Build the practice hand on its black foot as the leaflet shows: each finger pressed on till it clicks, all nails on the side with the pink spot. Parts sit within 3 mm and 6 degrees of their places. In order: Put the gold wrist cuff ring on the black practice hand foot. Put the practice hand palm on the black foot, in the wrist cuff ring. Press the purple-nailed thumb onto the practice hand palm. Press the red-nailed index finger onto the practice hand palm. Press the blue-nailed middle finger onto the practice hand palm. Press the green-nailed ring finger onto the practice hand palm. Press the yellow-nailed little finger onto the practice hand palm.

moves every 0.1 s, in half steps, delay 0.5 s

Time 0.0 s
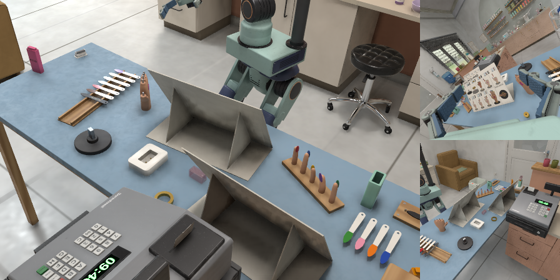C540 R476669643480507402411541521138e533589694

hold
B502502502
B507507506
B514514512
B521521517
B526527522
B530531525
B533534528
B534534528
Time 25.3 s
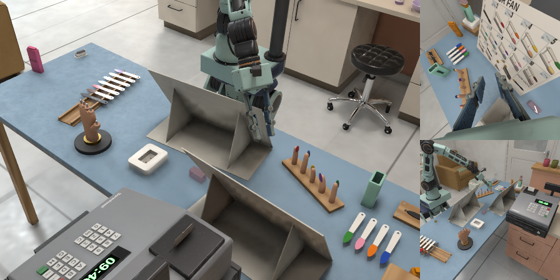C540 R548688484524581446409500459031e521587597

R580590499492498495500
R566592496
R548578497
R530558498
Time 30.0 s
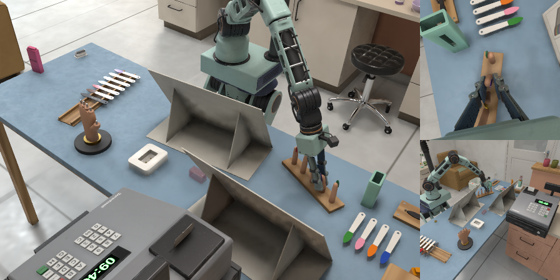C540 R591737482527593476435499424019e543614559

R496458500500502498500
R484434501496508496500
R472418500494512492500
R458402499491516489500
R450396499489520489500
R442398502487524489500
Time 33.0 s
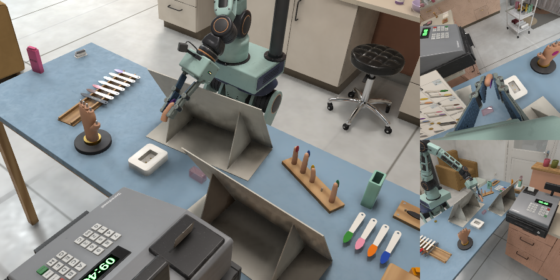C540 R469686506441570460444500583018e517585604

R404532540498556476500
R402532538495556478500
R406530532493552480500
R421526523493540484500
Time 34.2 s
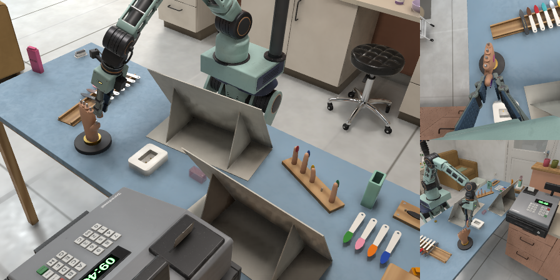C540 R417703529467593518547500588018e486604584

R494518494
R500516500
R500516500
R500512500
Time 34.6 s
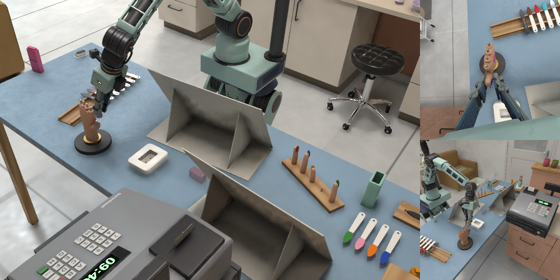C540 R416703528468593519547498588018e484607582

hold
hold
hold
R500506500500500498500
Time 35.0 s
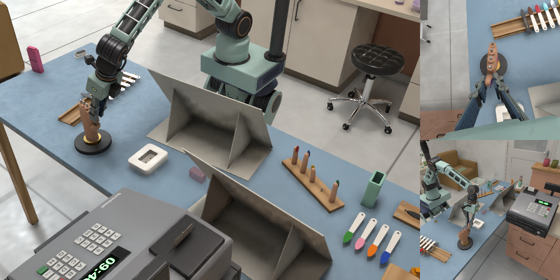C540 R414707527468592521548497588018e483609580

R500512500
R500514500
R500512500
R498512500
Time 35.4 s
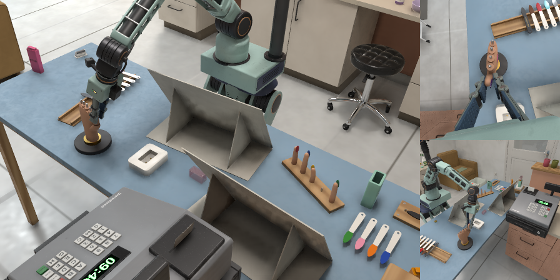C540 R414708527468592521548497588018e483610580

hold
R498512502
hold
R498510502
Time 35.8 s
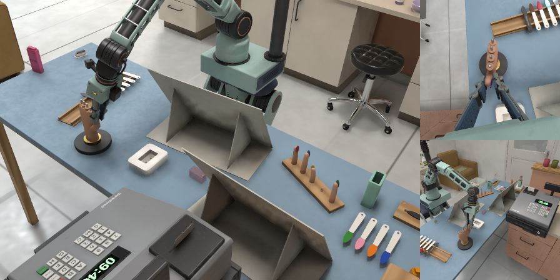C540 R414710527468592521548496588018e482611579

R498504502
R498498502
R498496502
R500496500
R500496500500500502500
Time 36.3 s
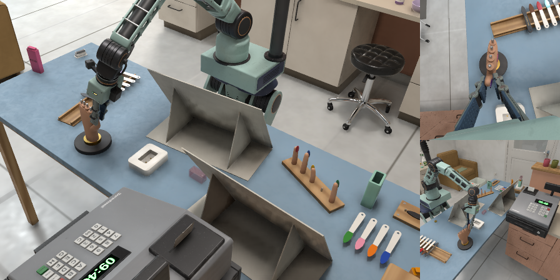C540 R414710527468592521548496588018e482611579

hold
hold
R500500498
R500502498500500500515
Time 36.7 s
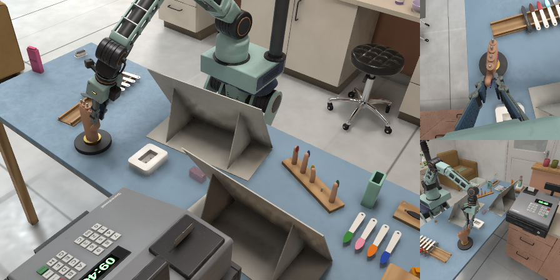C540 R414709527469593521548496588018e482610580

R500502500500500500512
hold
hold
hold
hold
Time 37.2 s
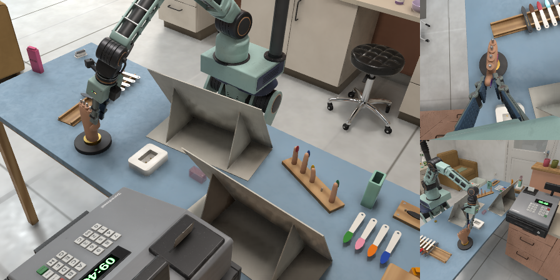C540 R414709527469593521548496588018e482610580

R508476496
R515450491500498502500
R531432490502490506500
R548430493507482512500
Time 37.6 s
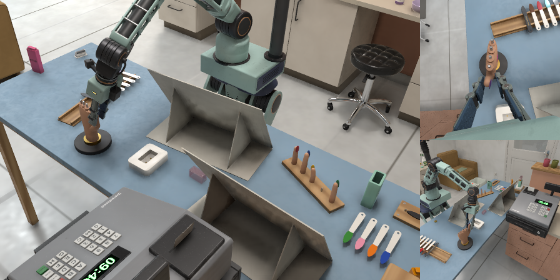C540 R414709527469593521548496588030e482610580

R570430494507474520500
R590432494508468524500
R600438496508466524500
R604446495508466524500
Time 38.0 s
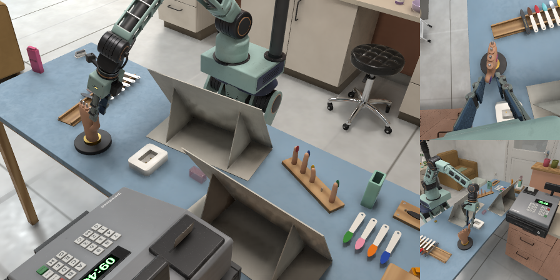C540 R416702526467592521547497588030e484608581

R608450495506464524500
R602456494503466520500
R562474498501480512500e524484533
Re489496513
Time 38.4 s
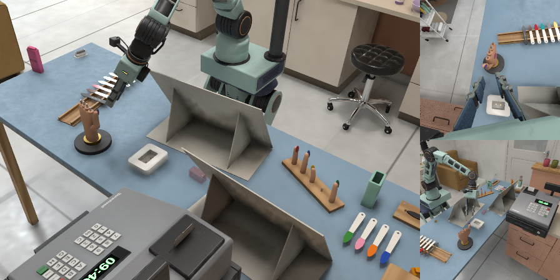C540 R435685524447584515524498597030e503593590

R496502500e472504502
Re470506500
Re470506502
Re468506502
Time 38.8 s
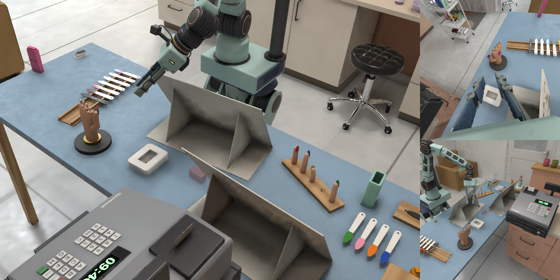C540 R456676523433574502501498600030e516586600

R498502500502500500500e466508502
Re462510502
Re458510505
Re456512505
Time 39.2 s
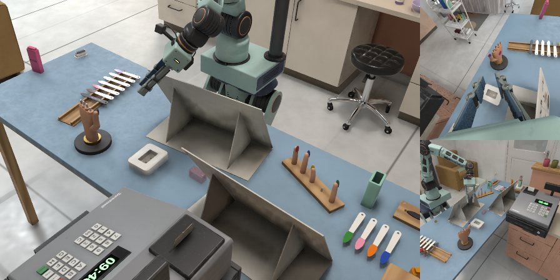C540 R455676523434575502501498600030e510587601

R500500502e452516503
Re448520503
Re446524501
Re442528500
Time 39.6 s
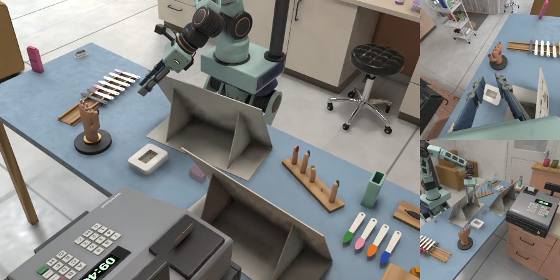C540 R455676523434575503501497600030e501589602

R524492498500492504497
R570474496499476512500
R610460493497464520500e568462528
R618464495497460520500e570464532
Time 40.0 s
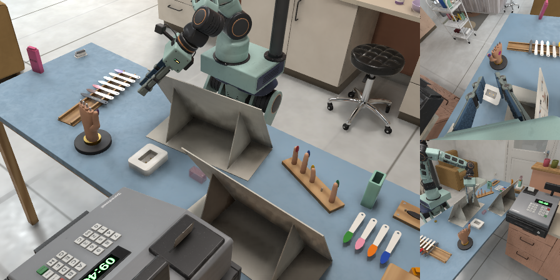C540 R455676523434575502501497600030e490593603

R614472493497458516500e571468538
R618478493495456512500e565474542
R620486492495454510500e538484536
R618494493497454508500e505494522
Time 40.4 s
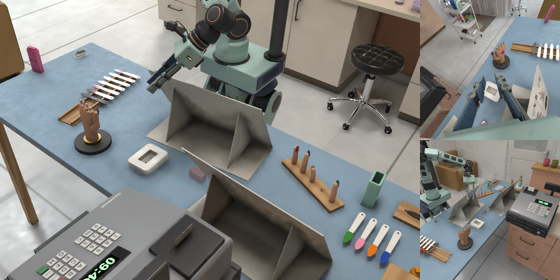C540 R465672522429570493489498599027e491592605

R618502491496452504500
R620510490498450502500
R620520492500448500500
R618530491502446498500
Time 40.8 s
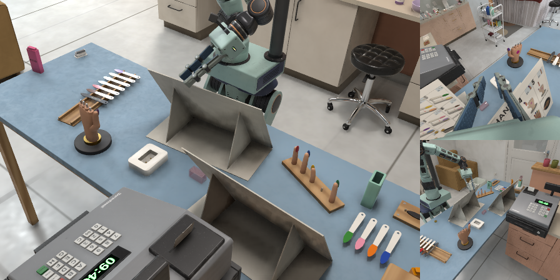C540 R495666520428559464454498589027e508584615

R612540491504446496500
R610552493506448494500
R606562493510448493500
R604570493512446495500e517500481
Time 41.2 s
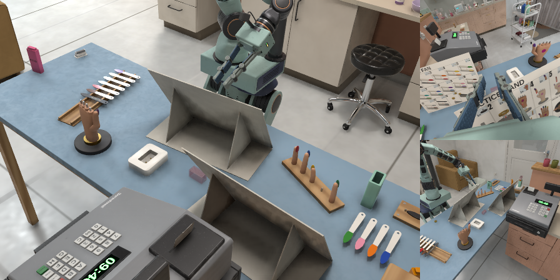C540 R521668519445557438424498565027e505585615

R596576496514448495500e527498476
R588582498516448495500e515506457
R580592499516448497500e483526421
R566602504518448499500e451550391
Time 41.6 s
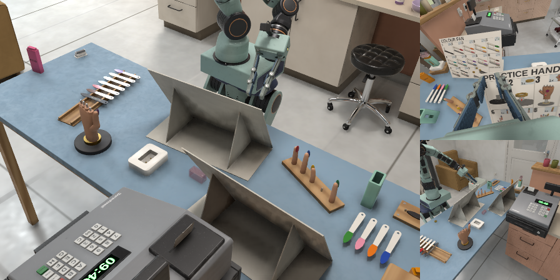C540 R545679517474560425405498531027e505585611

R549612509520450501500e439568384
R527614514518454503500
R511604517514462503500
R497582514510472501500
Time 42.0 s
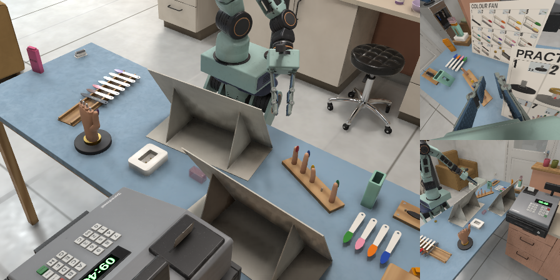C540 R565696517504568427400498492027e509587601

R493552510506484502500
R492522504
hold
R498500500502500500500
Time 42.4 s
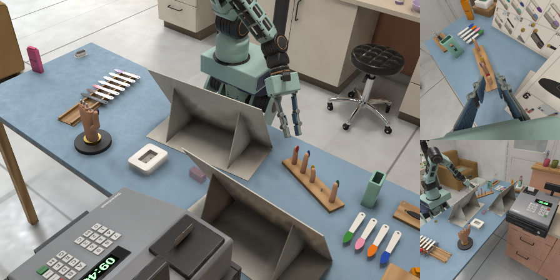C540 R572720520525577441408499460027e497602579

hold
hold
R506488500504514502500
R510472501508528503500
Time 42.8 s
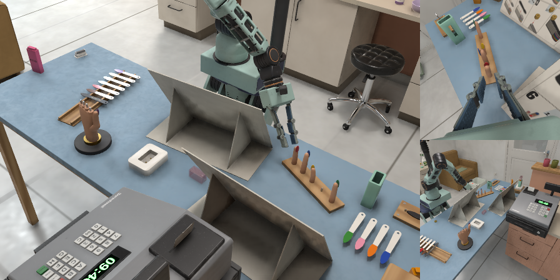C540 R571726521529578445412500453027e493607575

R514462503512542505500
R514458501516554505500e584456525
R516460501520560503500e563478508
R514464501522560501500e541498489
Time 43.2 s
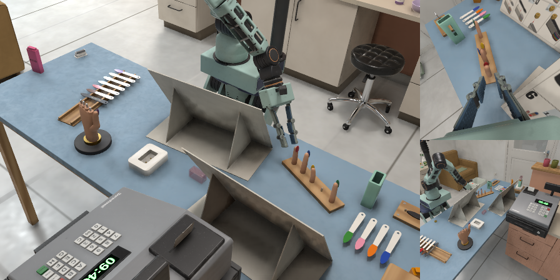C540 R571725521527580446410501457027e496605576

R512472499522558499500
R512478497522558497500
R510484495522560495500
R509486491521560491500
